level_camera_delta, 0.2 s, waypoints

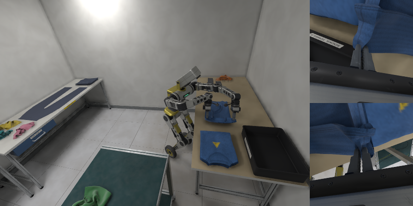R 396 939 1121, -8 96 -28, -25 -29 -92, 6. L 619 939 1054, -9 94 -33, 25 35 91, 5. Base. Camera 1913, -7 54 84, 99 13 0

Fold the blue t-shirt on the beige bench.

R498469493491500503500 L498468494487500504495 B500500500
